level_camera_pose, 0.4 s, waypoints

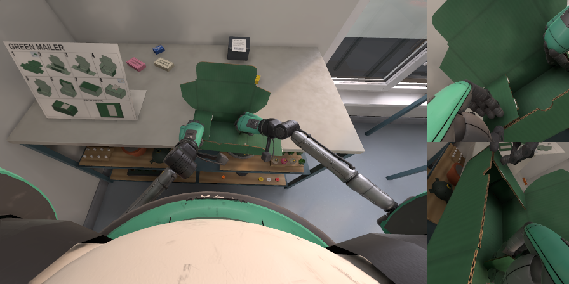R 121 587 371, -2 92 40, -92 -18 36, 0, tips 15 38 122, 21 50 125, 5 49 123, -12 49 121, -27 51 108. L -51 525 295, 3 96 29, -8 29 -95, 15, tips 11 -41 120, 19 -67 124, 4 -74 124, -13 -87 122, -27 -85 110. Base. Head 2 60. Camera 1385, 0 88 47, 100 0 0
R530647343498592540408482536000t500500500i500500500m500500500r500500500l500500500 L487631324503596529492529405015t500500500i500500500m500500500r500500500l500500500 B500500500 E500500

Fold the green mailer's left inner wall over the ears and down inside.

R530652341498593537408484535000t506538478i497472485m500491495r501496498l499501501 L484634323509598516449518416056t505533505i502482501m500487502r500501500l499498499 E500499
